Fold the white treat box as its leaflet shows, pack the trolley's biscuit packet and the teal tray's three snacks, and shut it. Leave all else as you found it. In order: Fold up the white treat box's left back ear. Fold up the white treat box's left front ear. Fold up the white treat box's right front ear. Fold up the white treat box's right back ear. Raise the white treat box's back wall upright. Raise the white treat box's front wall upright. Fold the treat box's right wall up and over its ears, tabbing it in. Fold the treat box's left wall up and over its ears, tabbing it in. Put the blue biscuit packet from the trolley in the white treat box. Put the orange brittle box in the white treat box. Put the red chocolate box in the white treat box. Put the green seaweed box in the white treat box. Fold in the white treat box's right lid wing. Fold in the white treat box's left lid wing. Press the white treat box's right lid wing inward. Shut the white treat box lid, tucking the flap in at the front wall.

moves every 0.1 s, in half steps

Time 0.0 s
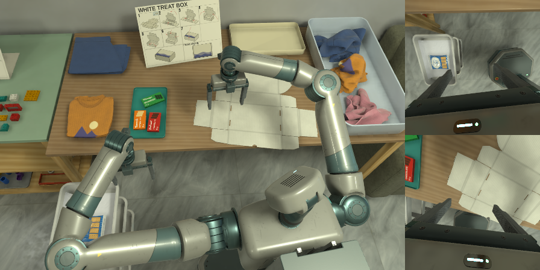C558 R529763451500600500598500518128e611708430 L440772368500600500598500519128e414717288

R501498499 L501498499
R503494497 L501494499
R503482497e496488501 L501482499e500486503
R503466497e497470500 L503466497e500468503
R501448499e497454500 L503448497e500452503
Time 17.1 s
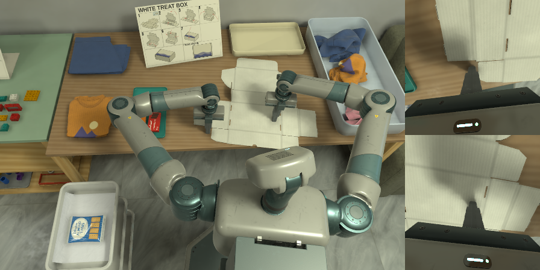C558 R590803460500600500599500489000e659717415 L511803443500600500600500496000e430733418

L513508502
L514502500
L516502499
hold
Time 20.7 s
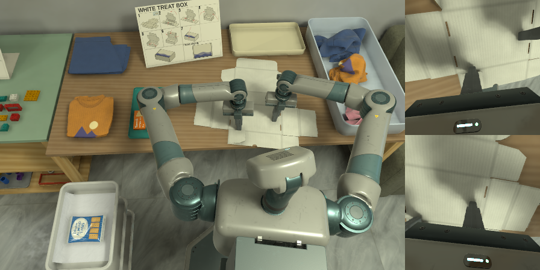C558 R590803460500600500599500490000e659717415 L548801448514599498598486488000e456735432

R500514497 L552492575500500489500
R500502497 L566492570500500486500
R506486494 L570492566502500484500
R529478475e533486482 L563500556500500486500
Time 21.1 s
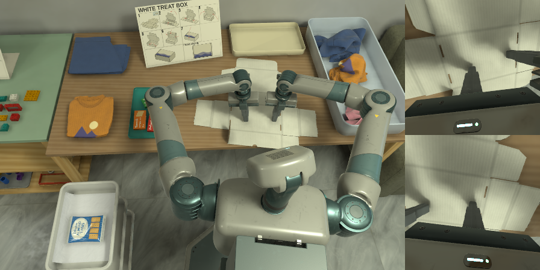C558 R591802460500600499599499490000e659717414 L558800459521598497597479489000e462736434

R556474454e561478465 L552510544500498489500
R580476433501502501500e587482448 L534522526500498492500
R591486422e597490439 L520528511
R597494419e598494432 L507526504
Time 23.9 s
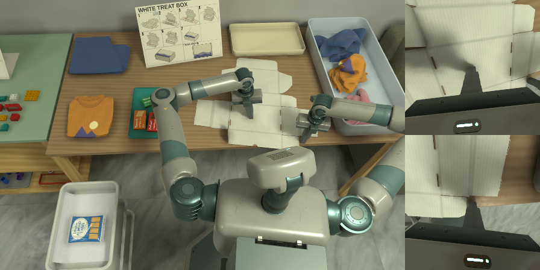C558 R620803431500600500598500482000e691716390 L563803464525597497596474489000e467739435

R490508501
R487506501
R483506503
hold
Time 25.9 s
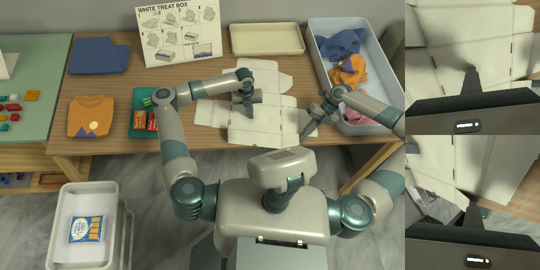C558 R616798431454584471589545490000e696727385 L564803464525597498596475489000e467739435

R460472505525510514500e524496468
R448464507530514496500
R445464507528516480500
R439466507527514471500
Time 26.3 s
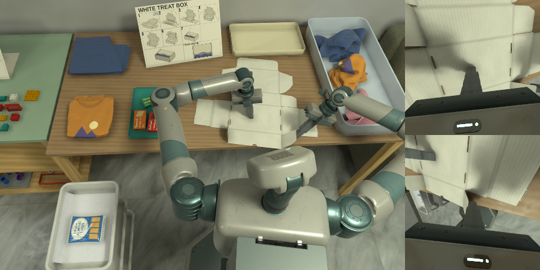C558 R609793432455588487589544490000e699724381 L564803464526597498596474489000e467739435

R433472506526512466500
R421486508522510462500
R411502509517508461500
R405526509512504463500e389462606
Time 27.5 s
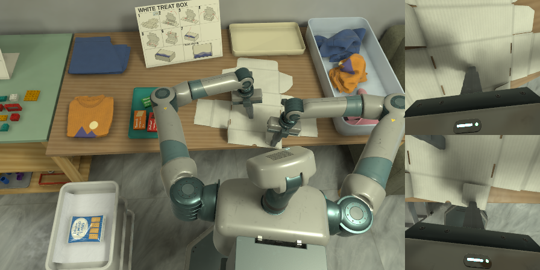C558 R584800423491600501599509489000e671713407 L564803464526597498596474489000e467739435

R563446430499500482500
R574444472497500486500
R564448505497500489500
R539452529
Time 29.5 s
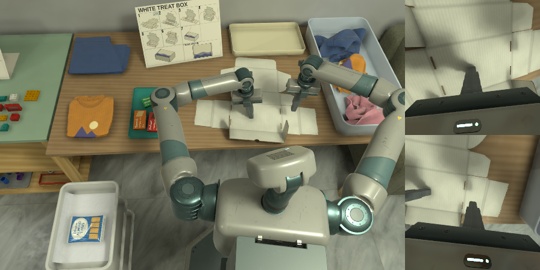C558 R610784463499600499600501492000e672705405 L564803465526597498596474489000e467739435

R572560614
R573564608503494500500
R571568598e469554528
R563568573503496500500e476546521
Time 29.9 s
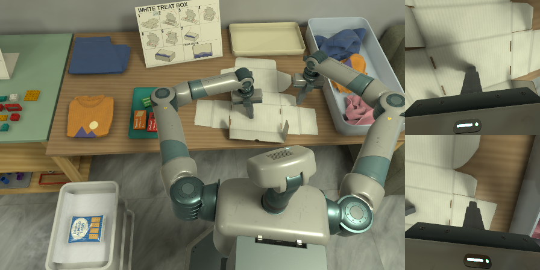C558 R621794480499600499600501495000e668713409 L564803465526597498596474489000e467739435

R550560546503496497500
R532542522
R517522509
hold
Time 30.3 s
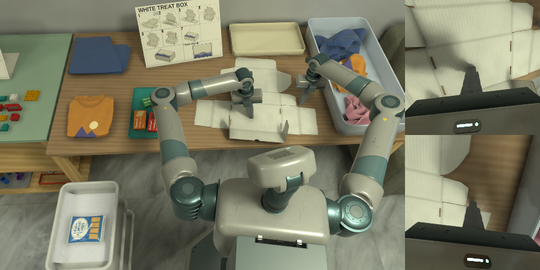C558 R626800484500600500600500496000e667717410 L564803465526597498596474489000e467739435

hold
hold
hold
R497502508500498500500
R494506517
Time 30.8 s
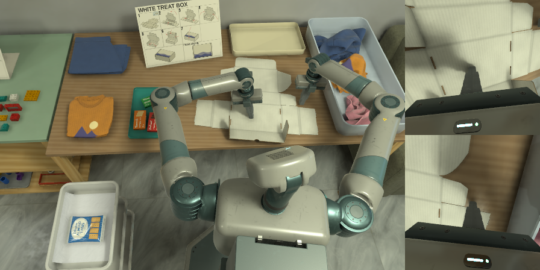C558 R626801485500600500600500496000e667718410 L564803465526597498596474489000e467739435

R491516517501496501500
R491522511
R490520504
R487512501500500500500
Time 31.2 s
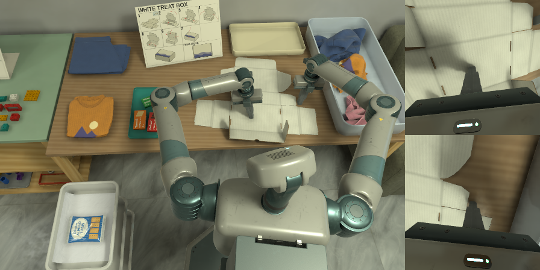C558 R625803486500600500600500498000e665720412 L564803465526597498596474489000e467739435

R486504500
R483504500
R486504500
hold
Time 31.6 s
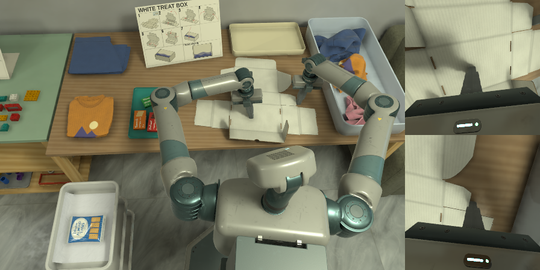C558 R624803487500600500600500497000e663720413 L564803465526597498596474489000e467739435

R494502500506500500500
R494500500514500500500
R494496500527500499500
R494494500535500502500
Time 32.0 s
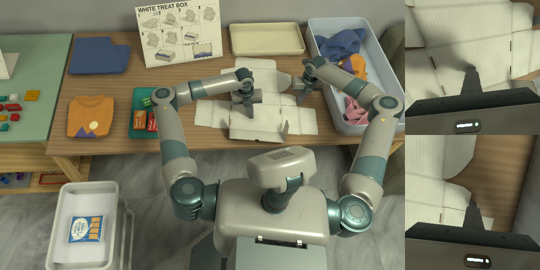C558 R624803487501600508600499497000e666719411 L564803465526597498596474489000e467739435

R494490500542500506500
R493488501541502513500e571494450
R492486500537504523500
R490484498528504531500
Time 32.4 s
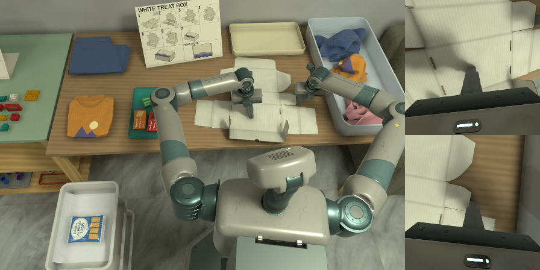C558 R623802487495595530600506496000e677718404 L564803465526597498596474489000e467739435

R489484497519506540500
R487484496511506543500
R486486497505506545500
R484486498501506547500
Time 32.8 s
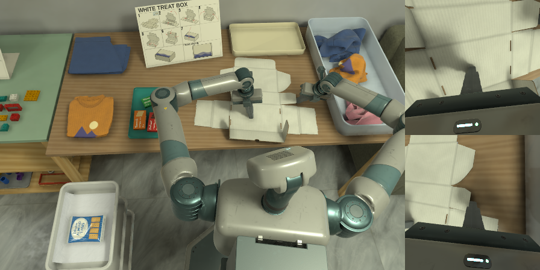C558 R622800487476590537596528494000e687722395 L564803465526597498596474489000e467739435

R482486498500504548500
R479484498497502545500
R470478498490496532500
R460474500480490517500e470504529
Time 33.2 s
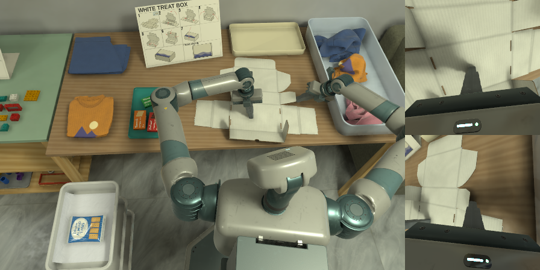C558 R620797487457583535587548492000e692729390 L564803465525597498596475489000e467739435

R448468501472486500500e439478563
R445466504468484487500e414462581
R439468504468486476500e396454588 Le503510500
R433470504468486470500e382450588
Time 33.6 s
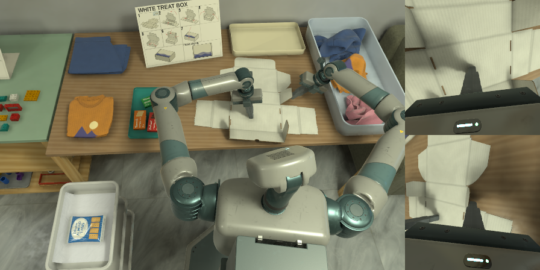C558 R612792488460590517591541491000e681724400 L564803465526597498596474489000e467739435

R419484503471490464500e363456592
R409500505475492463500e351466591
R405524506482496464500e355480578
R411548506489498469500
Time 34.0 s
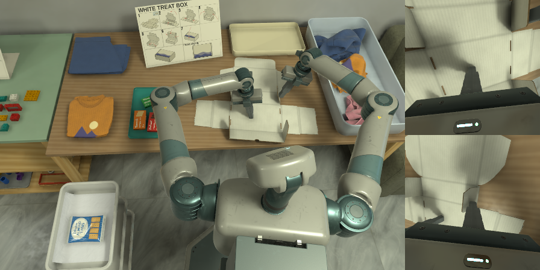C558 R598793489477597503597523491000e661718414 L564803465526597498596474489000e467738435

R431558504495500477500
R452554505499500484500
R476536521504500490500
R494518542509500492500
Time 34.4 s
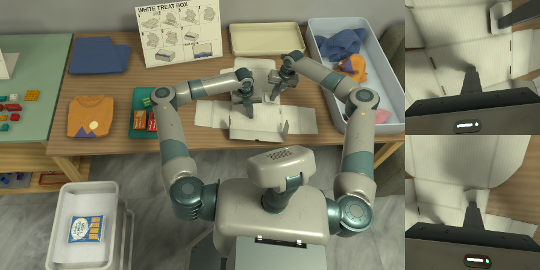C558 R591801491486599502599514491000e648720419 L564803465526597498596474489000e467738435

R505502576514500489500
R517492601519502485500
R539470588523502483500e452484514
R563448559526502480500
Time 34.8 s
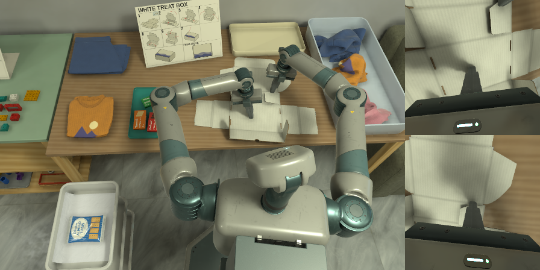C558 R594799504494599511599507491000e638721422 L564803465526596498596474489000e467738435

R575440528523502483500
R571452509519502487500
R547472502511500492500
hold
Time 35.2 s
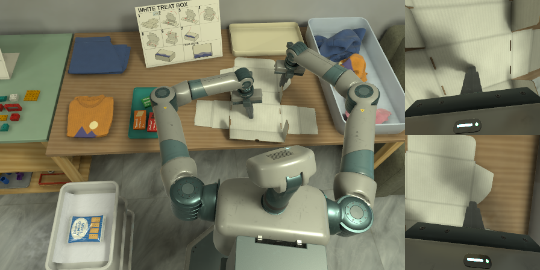C558 R604792506501598521600501491000e645714420 L564803465526597498596474489000e467738435

hold
R503498497
hold
hold
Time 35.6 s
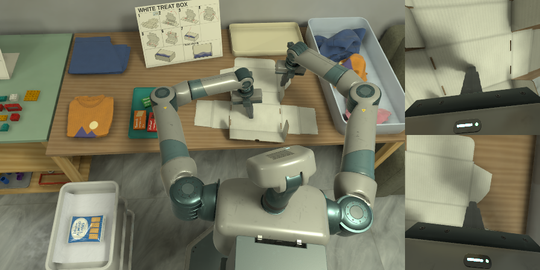C558 R604792506501598521600500491000e646713419 L564803465526597498596474489000e467738435

hold
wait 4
R497492486
R496486473
R496472462
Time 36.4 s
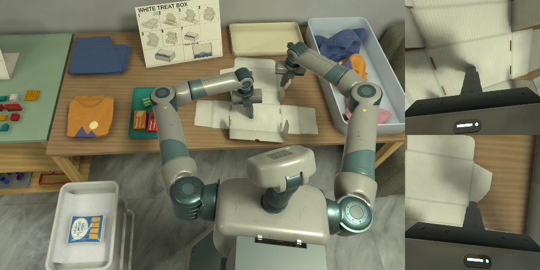C558 R604791505501598521600500491000e648712419 L564803465526597498596474489000e467738435

R498462458499500499500
R496458453497498500500e521466487
R496460448494498500500
R495466441493500501500
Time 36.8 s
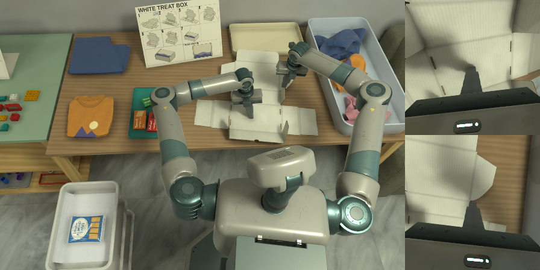C558 R604785499502598521600500492000e652707416 L564803464526597498596474489000e467738435

R494472433490500501500
R494484425489500500500
R494490422487500501500
R494502419e528488483
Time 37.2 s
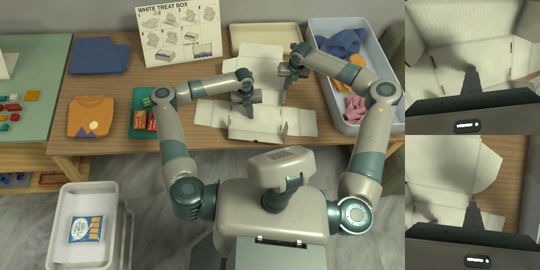C558 R603780489502598518600500492000e657703413 L564803464526597497596474489000e467738435

R495510418490500501500
R495522418
R495530421
R495538429
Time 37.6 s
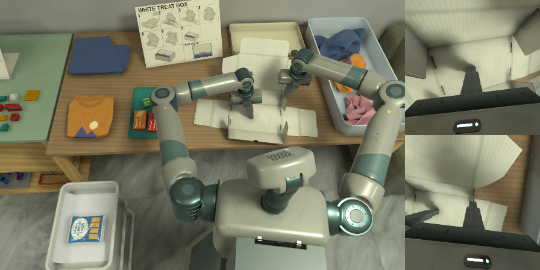C558 R602780477501599515600500492000e663700410 L564803464526597498596474489000e467738435

R496542439
R498544452
R499546465 L499512499
R500540480 L499494499
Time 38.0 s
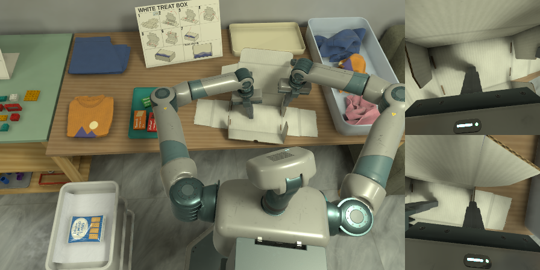C558 R601784468501599515600500492000e666701408 L564803464526597498596474489000e467739435

L499476496500504503500
L492460489503516506500
L485452479508528509500
L478452472514538511500
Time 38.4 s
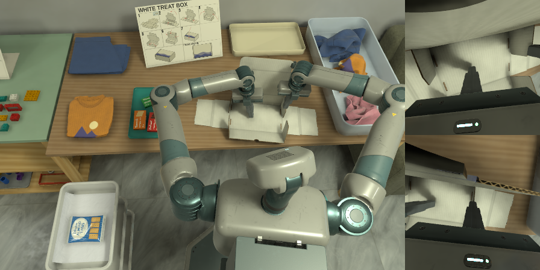C558 R601785467501599514600500492000e667702408 L563798463524597498596476482000e467735435

L475460469515544513500
L475464469515548513500
L475466469514548514500
L475466469515548513500
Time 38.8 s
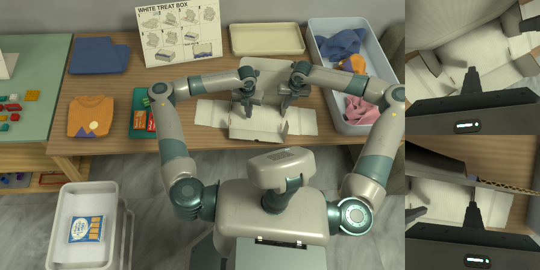C558 R601785467501599515600500492000e667702408 L559792458517599501589485458000e465730435

L475464469517548514500
L475466469517548514500
L473464470515548516500
L473466470514546514500
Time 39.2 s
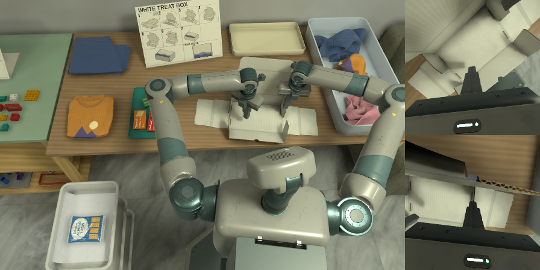C558 R601785467501599515600500492000e667702408 L555787453511599507576496435000e464725435

L476464470514546514500
L476466470515546513500e490462496
L476466470517548514500
L476466470517548514500
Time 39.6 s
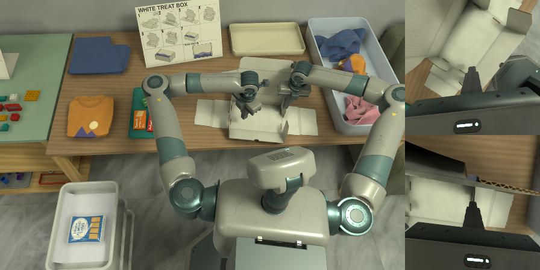C558 R601785467501599515600500492000e667702408 L551781448506599514557508418000e462719434

L476466470514548514500
L473470473514548514500
L468476476514546514500
L461486480517546514500
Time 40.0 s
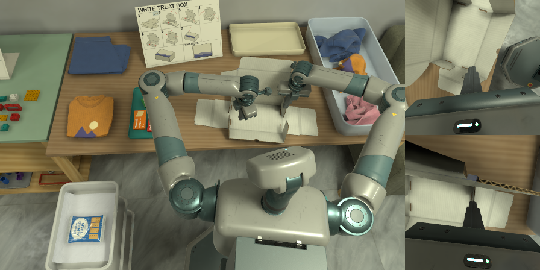C558 R601785467501599515600500492000e667702408 L547776444503598521533519407000e460714433

L455494483515546513500
L452498485515548513500
L453500487514546514500
L461500488513540513500
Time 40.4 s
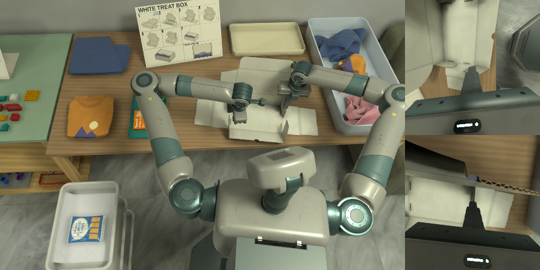C558 R601785467501599515600500492000e667702408 L540775442503596529507529404000e453713431

L469500491510530510500
L480500494506518506500
hold
L497500500501504501500
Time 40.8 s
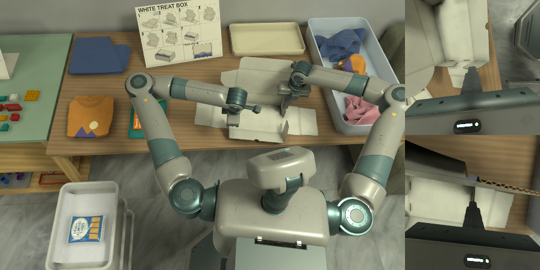C558 R601785467501599515600500492000e667702408 L535776440503594533493533406000e450712429

L500500500
hold
hold
L500500500500500500540
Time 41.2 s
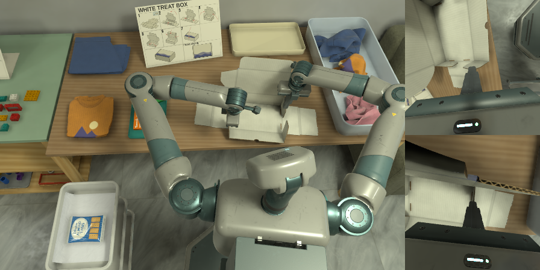C558 R601785467501599515600500492000e667702408 L535776440503594533492533406000e449712429

L500500500500500500540
L500500500500500500540
L501500499500500500519
hold
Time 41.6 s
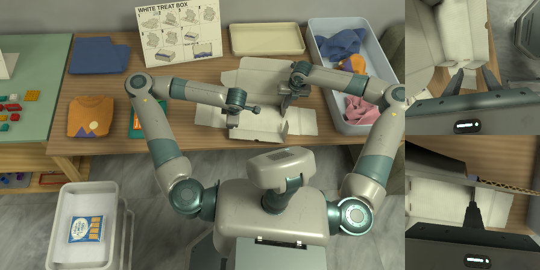C558 R601785467501599515600500492000e667702408 L535776440503594533492533406056e449712429

hold
L500502500
L500518500499500501500
L499536501499502501500
L500546508
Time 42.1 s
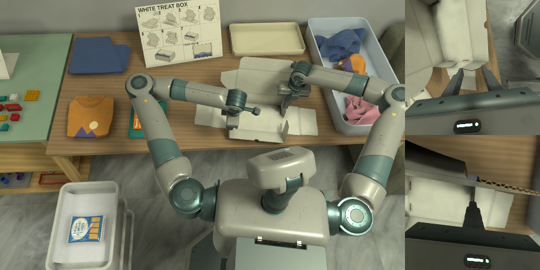C558 R601785467501599515600500492000e667702408 L535779440503595533492533406056e450714429

L500540520496502501500
L503522534487502501500
L504504541482500501500e500496500
L505494545476500501500e504492501
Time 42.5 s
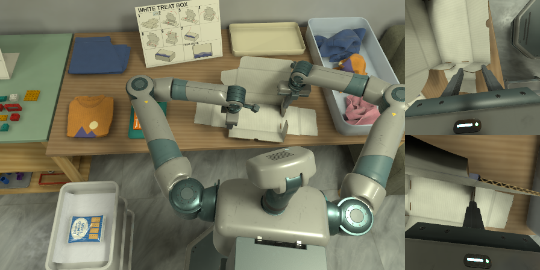C558 R601785467501599515600500492000e667702408 L535782445502597526491526404056e449717429

Re494508506 L505494545473500501500
L505498548472500503500
L507502550472500503500
L507508555475500503500
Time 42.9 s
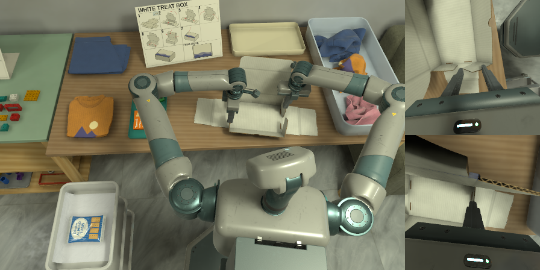C558 R601785467501599515600500492000e667701408 L536781452501600510490510401056e452715430

L508516562476500501500
L506524569482500501500
L505530571
L505532565
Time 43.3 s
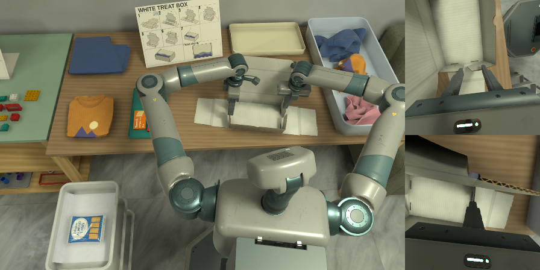C558 R601785467501599515600500492000e667701408 L537782462500600498490498400056e458717433

L505532554
L504526535
hold
L501512507
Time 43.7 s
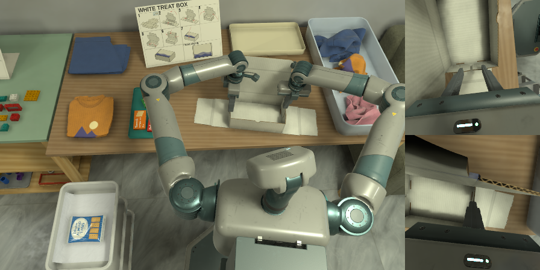C558 R601785467501599515600500492000e667701408 L538785468500600499490499400056e461719434

hold
hold
L506510500
L514512500
L521514499503502500500
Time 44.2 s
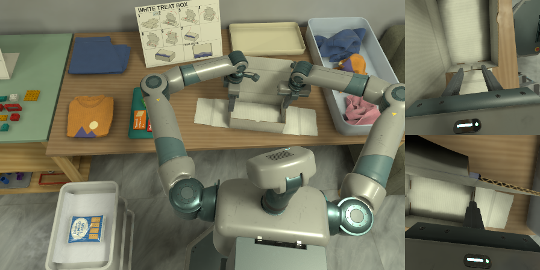C558 R601785467501599515600500492000e667701408 L538785468500600499490499400055e461719434

R503518500 L525516500
R504500499 L524516499501504499500
R511484492
R538480468493500499500 L514516497
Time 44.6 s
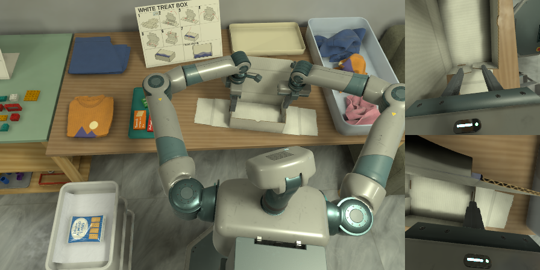C558 R601785467501599514600500492000e667701408 L540785469499600500489500401056e463719435

R573482443490498498500
R601496426489498497500e581496440
R618516426489498497500e587506434
R626538446489498497500
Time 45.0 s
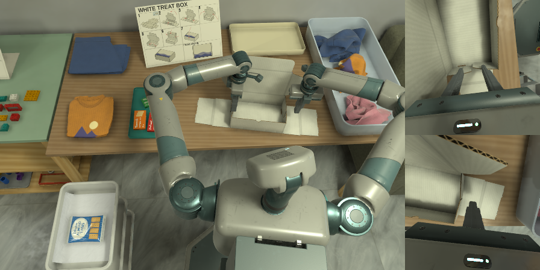C558 R614784458502600510600498493000e678700399 L541785469499600500488500401056e464720435

R629554469487498496500
R629568486486496497500
R623572497487496496500
R607564501489498497500e528540480
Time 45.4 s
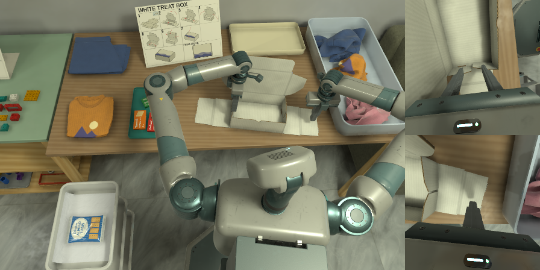C558 R634793454503600503600497495000e689707392 L542785469500600500488500401056e464720435

R583550502
R552530502494500497500
hold
hold
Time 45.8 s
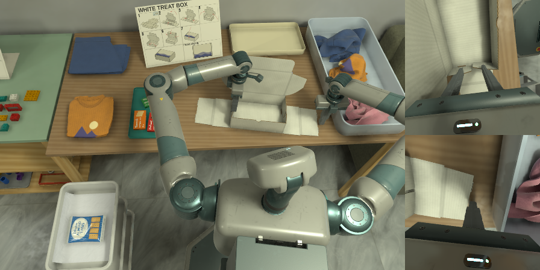C558 R645800455504600499600495495000e691710389 L542785469500600500488500401056e464720435

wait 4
R497500500
hold
hold
R497506500503500503500
